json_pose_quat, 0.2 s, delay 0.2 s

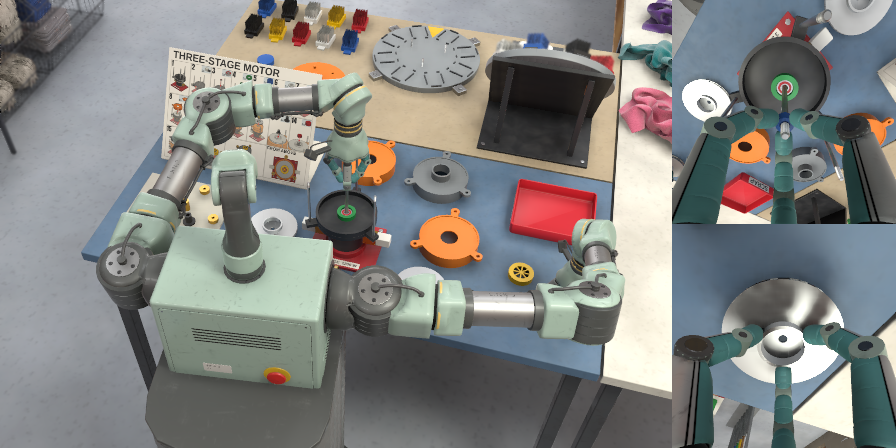R 335 -639 825, 0 0 -100, -16 -99 0, 44, tips 0 -31 146, 25 14 146, -26 14 146. L 476 -119 1026, 0 0 -100, 40 92 0, 13, tips 0 15 145, 12 -7 145, -12 -7 145. Base. Camera -742 -261 2211, 67 9 -74, 13 -99 0
{"right": {"position": [0.335, -0.639, 0.825], "rotation": [0.001, -0.997, 0.078, -0.001], "gripper": 0.044, "thumb": [0.000, -0.031, 0.146], "index": [0.025, 0.014, 0.146], "middle": [-0.026, 0.014, 0.146]}, "left": {"position": [0.476, -0.119, 1.026], "rotation": [0.001, -0.206, -0.979, -0.001], "gripper": 0.013, "thumb": [0.000, 0.015, 0.145], "index": [0.012, -0.007, 0.145], "middle": [-0.012, -0.007, 0.145]}, "base": [0.000, 0.000, 0.000]}

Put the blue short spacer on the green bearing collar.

{"right": {"gripper": 0.029, "thumb": [0.001, -0.019, 0.142], "index": [0.010, 0.004, 0.139], "middle": [-0.013, 0.007, 0.141]}, "left": {"position": [0.475, -0.119, 0.957], "gripper": 0.000, "thumb": [0.000, 0.009, 0.142], "index": [0.006, -0.004, 0.142], "middle": [-0.006, -0.004, 0.142]}}
